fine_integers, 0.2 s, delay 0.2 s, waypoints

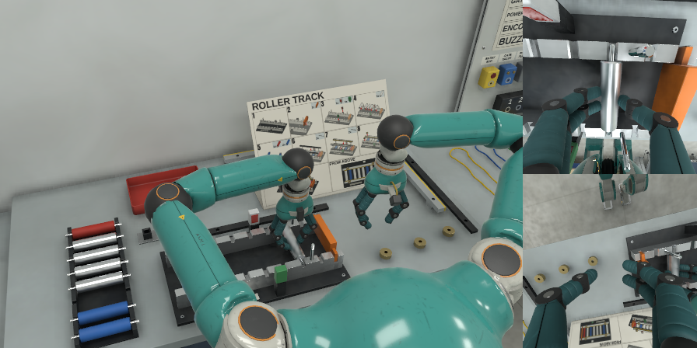R 358 -155 172, 0 1 -100, 17 98 1, 35, tips 0 -26 145, 12 26 146, -12 26 146. L 452 11 63, 0 0 -100, -1 -100 0, 21, tips 0 19 144, 12 -19 146, -12 -19 146. Base. Camera -404 377 1003, 75 -25 -62, -31 -95 0
35790,-15530,17186,-2715,-31264,-158,3499,0,-2638,14483,1152,2576,14644,-1151,2566,14636,45248,1141,6341,-31400,183,-11,2063,0,1897,14441,1152,-1895,14570,-1151,-1857,14590,0,0,0

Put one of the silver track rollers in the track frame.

35857,-15470,17144,-2875,-31221,-39,3503,0,-2725,14472,1152,2514,14642,-1151,2504,14635,45248,1141,5941,-31426,115,-61,708,0,1245,14240,1151,-1345,14418,-1151,-1259,14388,-14,-44,0
